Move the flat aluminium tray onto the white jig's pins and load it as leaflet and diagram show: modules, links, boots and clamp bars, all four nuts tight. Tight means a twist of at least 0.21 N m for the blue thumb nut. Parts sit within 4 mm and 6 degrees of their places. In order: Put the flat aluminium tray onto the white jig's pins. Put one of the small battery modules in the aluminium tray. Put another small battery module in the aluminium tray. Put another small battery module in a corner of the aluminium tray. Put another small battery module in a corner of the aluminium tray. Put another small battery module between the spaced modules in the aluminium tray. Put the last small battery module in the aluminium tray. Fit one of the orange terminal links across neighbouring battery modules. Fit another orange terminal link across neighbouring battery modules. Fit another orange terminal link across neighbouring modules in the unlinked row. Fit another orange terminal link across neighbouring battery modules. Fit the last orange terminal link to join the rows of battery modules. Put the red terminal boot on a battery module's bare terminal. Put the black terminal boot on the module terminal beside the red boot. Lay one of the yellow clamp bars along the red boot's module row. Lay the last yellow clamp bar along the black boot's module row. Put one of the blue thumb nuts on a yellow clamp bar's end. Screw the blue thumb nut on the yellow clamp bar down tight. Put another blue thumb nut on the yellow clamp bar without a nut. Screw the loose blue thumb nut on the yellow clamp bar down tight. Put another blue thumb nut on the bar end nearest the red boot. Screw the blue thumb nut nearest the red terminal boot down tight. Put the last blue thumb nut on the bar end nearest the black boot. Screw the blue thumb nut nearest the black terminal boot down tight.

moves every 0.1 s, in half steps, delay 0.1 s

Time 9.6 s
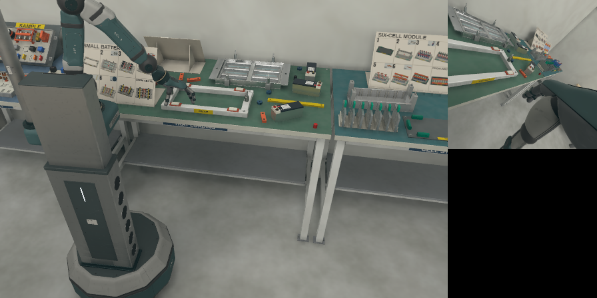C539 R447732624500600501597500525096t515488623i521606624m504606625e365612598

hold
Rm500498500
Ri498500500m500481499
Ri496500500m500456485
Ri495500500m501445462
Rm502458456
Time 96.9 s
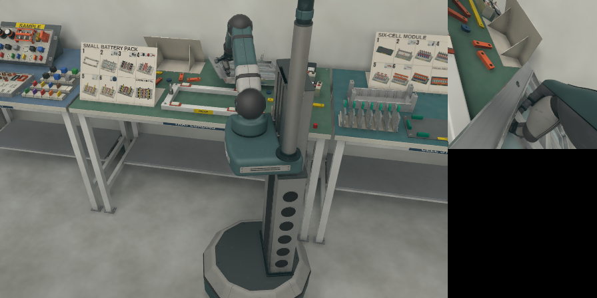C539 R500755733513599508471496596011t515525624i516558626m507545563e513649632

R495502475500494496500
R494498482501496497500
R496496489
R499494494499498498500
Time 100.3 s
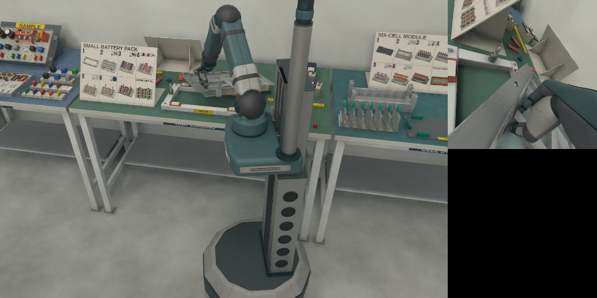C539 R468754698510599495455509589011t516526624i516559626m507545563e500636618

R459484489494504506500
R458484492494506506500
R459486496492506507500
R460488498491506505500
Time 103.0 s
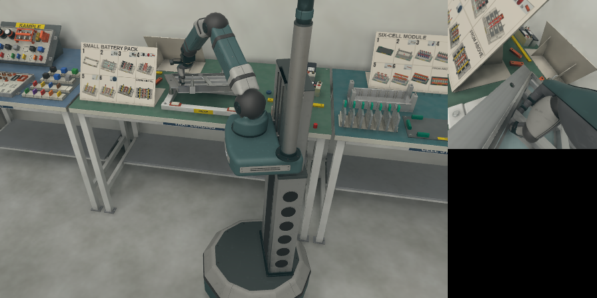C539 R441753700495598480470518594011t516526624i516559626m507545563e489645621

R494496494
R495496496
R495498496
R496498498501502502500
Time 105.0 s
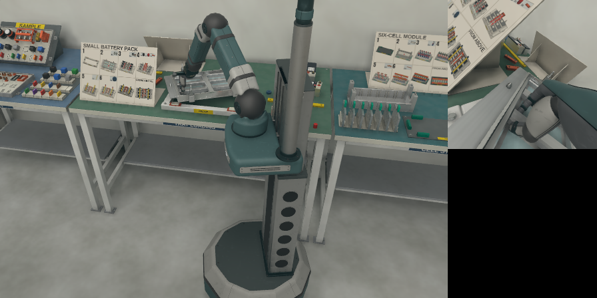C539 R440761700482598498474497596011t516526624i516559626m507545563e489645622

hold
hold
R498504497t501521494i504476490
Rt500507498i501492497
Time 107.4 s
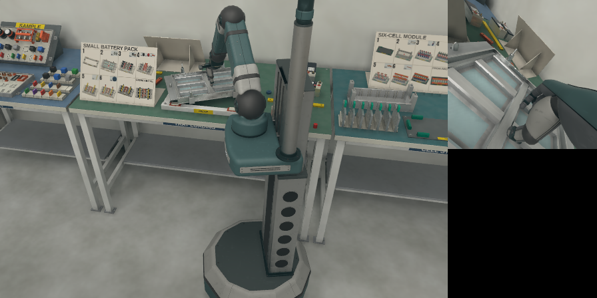C539 R483753711501600503475497597026t515518624i515575625m506543574e507638622

R601498527501502486500
R599498528502502487500
R593496525500500488500
R575498519498500489500
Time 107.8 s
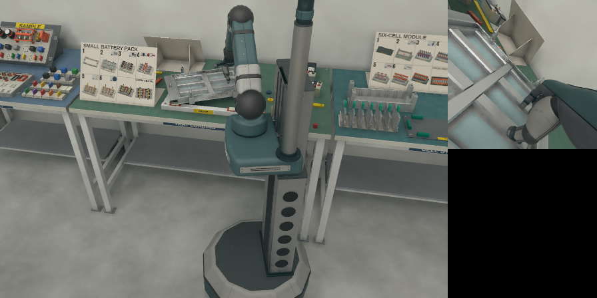C539 R504753717511599504476499597026t515518624i515575625m506543574e515639624

R554498513500500493500
R529500506
R511500503
R503500501
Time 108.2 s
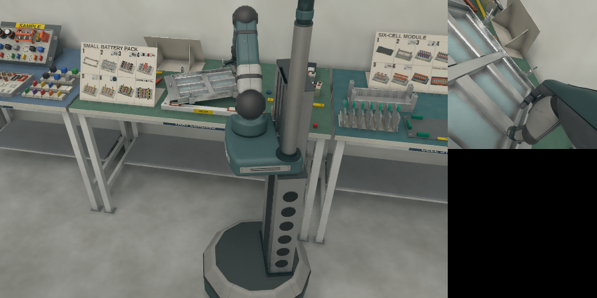C539 R511753718514599504476500597026t515518624i515575625m506543574e518640625

hold
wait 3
R502500499
hold
hold
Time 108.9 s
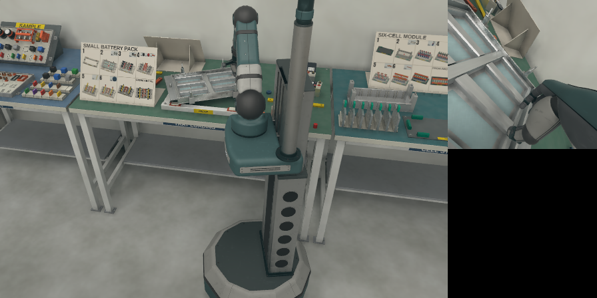C539 R511753718514599504476500597026t515518624i515575625m506543574e518640625

hold
R499524498504500500500
R499548498507498500500
R499552498506498499500
R499540498
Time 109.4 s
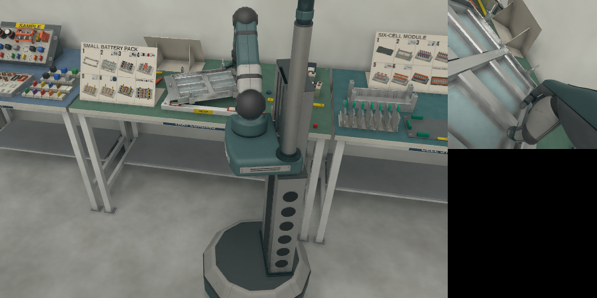C539 R511759718514599507475497597026t515518624i515575625m506543574e518644628

R499520498
R500506500
hold
Rt500504500i500496500
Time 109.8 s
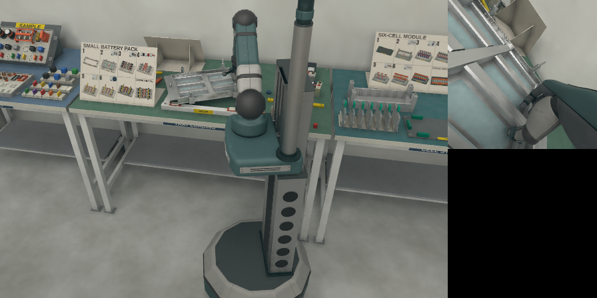C539 R511763718515599508475496597026t515518624i515575625m506543574e518645629

hold
Ri500496500
R501504502t500504500i500496500
Rt500504500i500496500
Rt500504500i500496500
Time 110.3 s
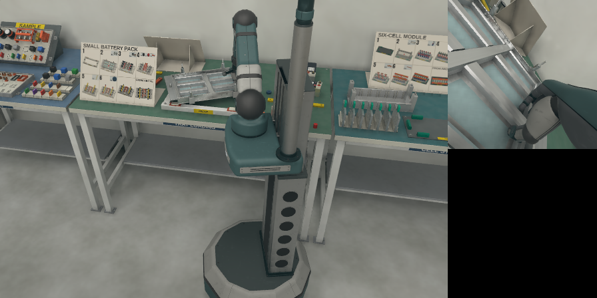C539 R511763718515599508475496597021t515520624i516570625m506543574e518645629

Rt500499500i500496500
Ri499496500
Ri499496500
R498504501i500496500
Ri500495500
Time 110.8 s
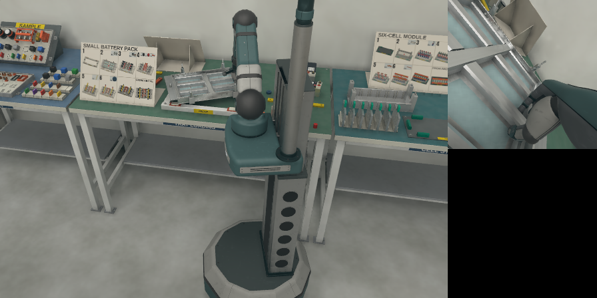C539 R511763718515599508475496597019t515520624i515565625m506543574e518645629

Ri500495500
Ri500495500
Ri501495500
Rt501506499i501494498
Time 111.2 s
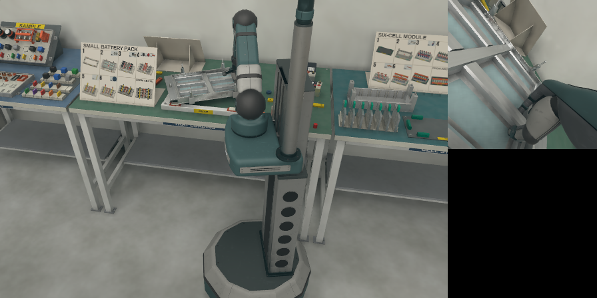C539 R511763718515599508475496597017t515520624i515560626m506543574e518645629

R499504498t502518497i503484494m500500498
Rt503529492i505474487m500500497
Rt503529491i505472486m500500497
Rt503529491i506470485m500500497
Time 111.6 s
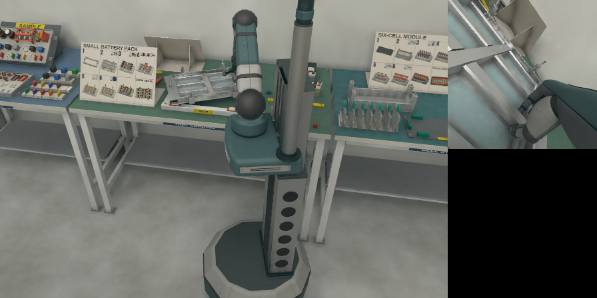C539 R511763718515599508475496597011t515524624i516558625m506543571e518645629

Rm500500497
Rm500500497
Rm500500497
hold
Rm500500497
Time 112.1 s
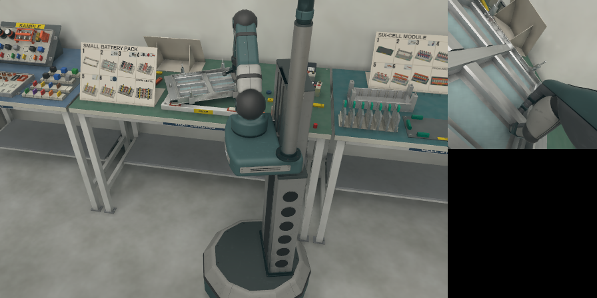C539 R511763718514599508475496597011t515525624i516558625m506544566e518645629

hold
Rm500500497
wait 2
Rm500501498
R499502498498502501500
R500500500
R500498500
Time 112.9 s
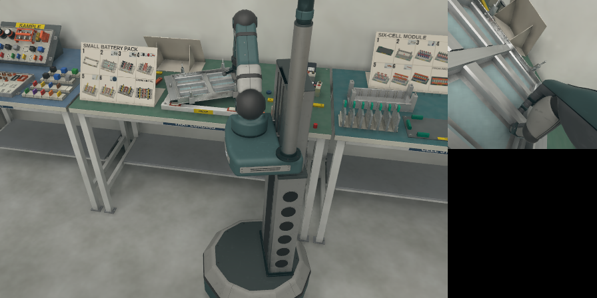C539 R511763718514599507476497597011t514525624i516558625m506545563e518645629

R500490500
R502482499t503523493i505476489
R502470499498500501500
R502464499498502501500t503527491i505473487
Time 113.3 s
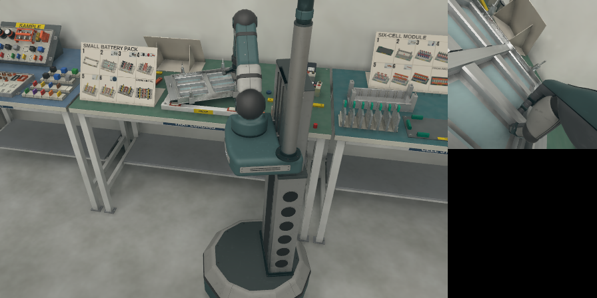C539 R511762718514599507476497597012t515524624i516557625m506545562e518644629

R502458496498502501500t503530490i506471485
R503462494497502502500
R501466490497504502500
R502472487498504504500
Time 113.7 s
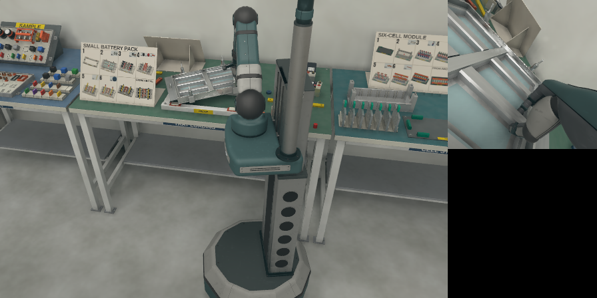C539 R512755718513599505477499597012t515524624i516558625m506545562e518640626

R501474486498506504500
R502476483499506505500
R501478478499506505500
R502482476499508505500
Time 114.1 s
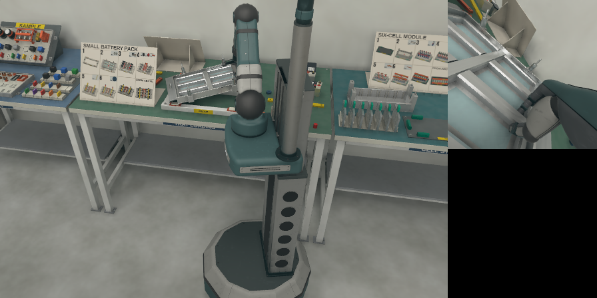C539 R512750714510599502481500598012t515524624i516558625m506545562e519636621

R503484473500508507500
R504486470500510507500
R503490468500510507500
R503492468500510507500
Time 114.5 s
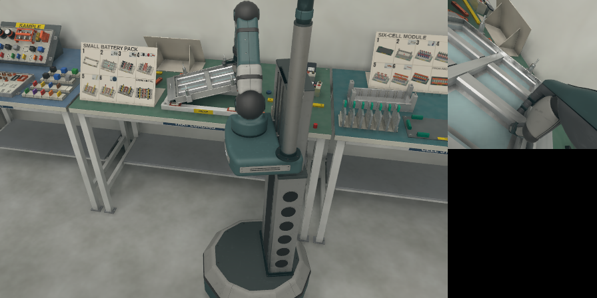C539 R512749708506600501488500599012t515524624i516558625m506545562e519632617

R502494467500510507500
R501496465501510509500
R501500462501512509500
R501500462501512509500
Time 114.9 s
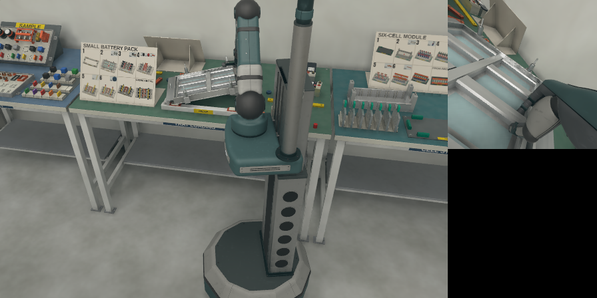C539 R512749701500600501496499600012t515524624i516558625m506545562e520629614

R500500463501512509500
R497502463501510509500
R497504463501510509500
R496504461502512511500
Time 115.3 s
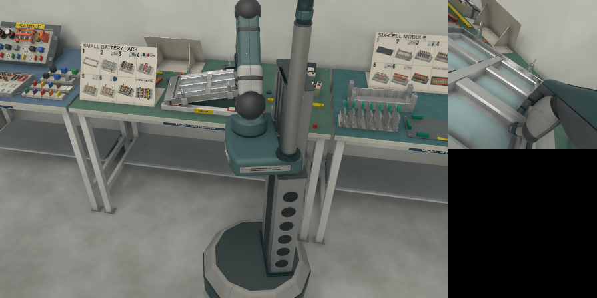C539 R512750694494600502503498600012t515524624i516558625m506545562e520627612

R496502461503512510500
R495502464502510508500
R494500466501508509500
R495500471501508509500
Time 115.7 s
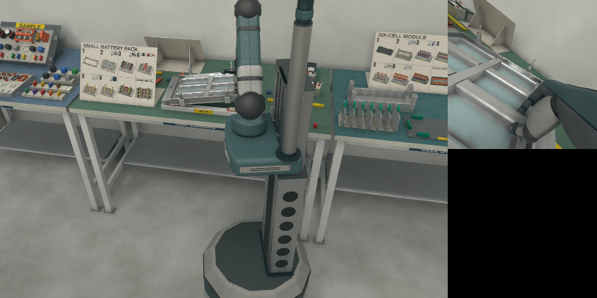C539 R511752686487599505513497599012t515524624i516558625m506545562e520625609

R495500475501506506500
R496498481501504506500
R497496488500504504500
R498494492
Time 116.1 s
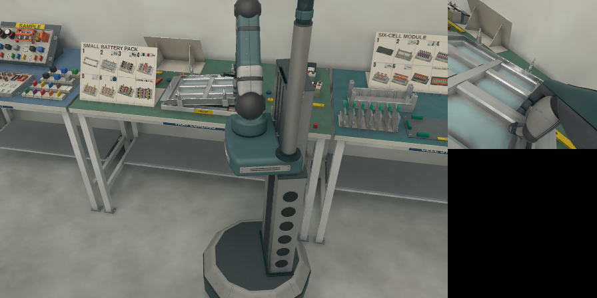C539 R510753681483598507518496598012t515524624i516558625m506545562e519625608

hold
hold
hold
R499498498
R499500498
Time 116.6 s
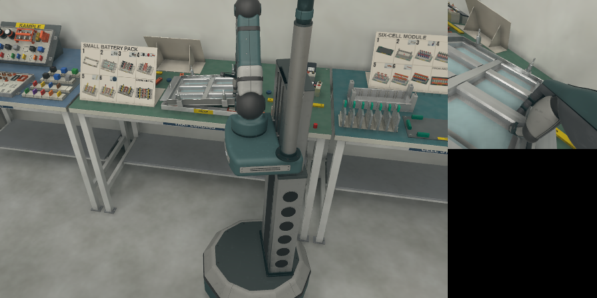C539 R510753681483598507518497598012t515524624i516558625m506545562e519625608

R499504498
R499508498
R499510498
R500510500
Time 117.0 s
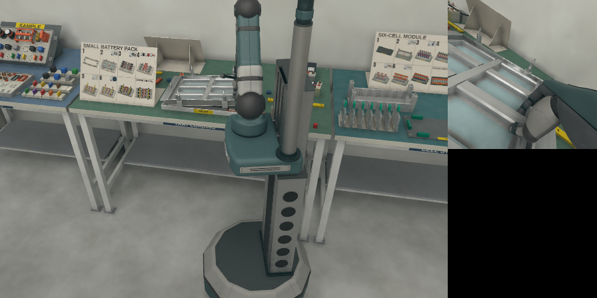C539 R510756681483598507518497598012t515524624i516558625m506545562e519627610

R500508500
R499508498
R501508497
R500510500
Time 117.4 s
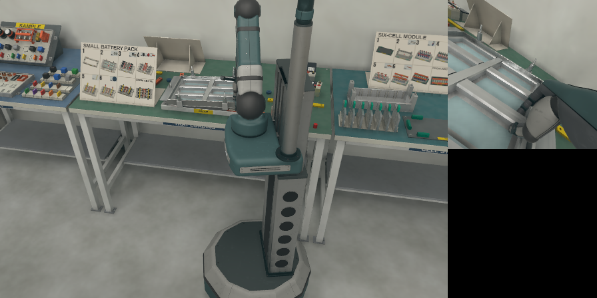C539 R510758681483598507518496598012t515524624i516557625m506545562e519628612

R500508500
R500506500
R500506500
R500504500
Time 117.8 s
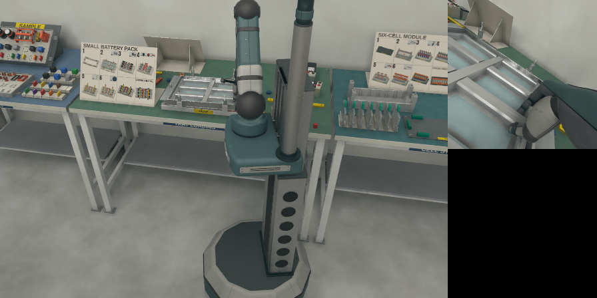C539 R510761681483598507518497598012t515524624i516557625m506545562e519630615

R500500500
R500500500
hold
hold
R500506500t501516496i503485494
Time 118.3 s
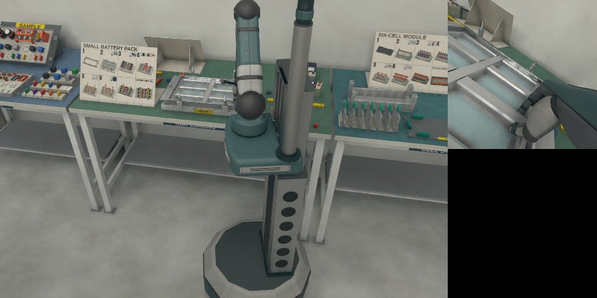C539 R510762681483598507518497598012t515524624i516557625m506545562e519630616

Rt501500500i500499500
R500504500500500500500t500498500i500502500
Rt500496500i499504500
Rt500492500i499514500m500500502
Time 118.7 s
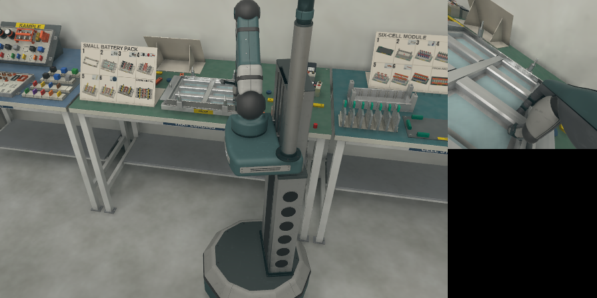C539 R510763681482598507518496598016t516521624i516559625m506545562e519631616

Rt500490500i499518500m500499507
Rt499491500i499513500m500499505
Rt499493500m500499508
Ri500501500m500500506
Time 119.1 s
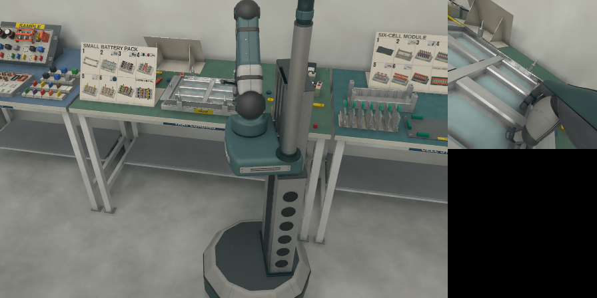C539 R510763681482598507518496598031t516514624i515575625m506544568e519631616

Rt499497500
R499492498t499499500
R499474498m500500501
R501454497t500505500
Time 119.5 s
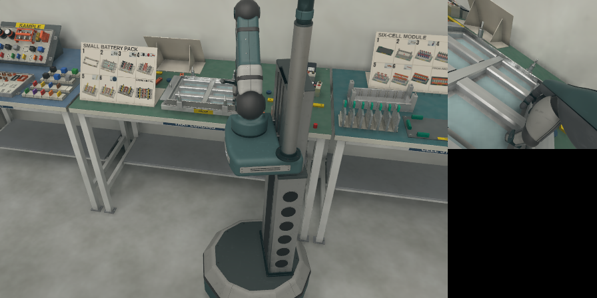C539 R510761681482598507518497598033t515511624i515576625m506544573e519630615

R501442497t500507500
R500444500498502501500
R501456502495504503500
R501472502493504504500
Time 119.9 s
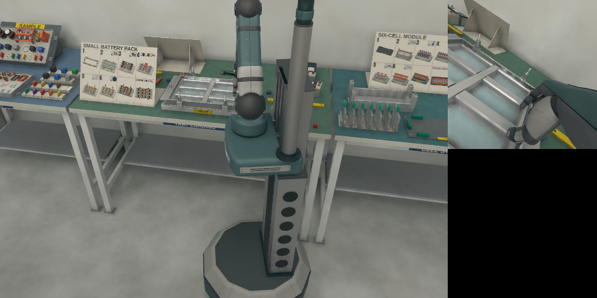C539 R510749681482598506520498598027t515518624i515576625m506544574e520623604

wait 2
R500500500500500500500
hold
Rt500499500i500501500m500500501
Rt500493501i501509501m499501512
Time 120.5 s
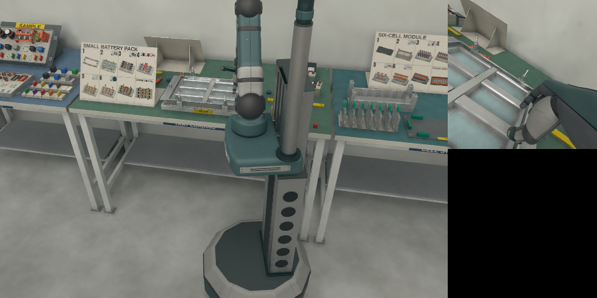C539 R510747681481598504521500598027t515518624i515576625m506544574e520622603

Rt500482501i503518501m498511532
Rt501478500i505526499m498539547
Rt500477498i505518499m498559538
Ri504512498m500552519
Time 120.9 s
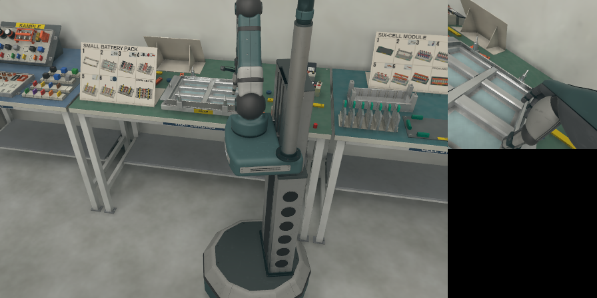C539 R510747681481598504521500598067t515499625i519598626m504565617e520622603

Rt500492498m500524502
Rm500510499
hold
Rm500504500
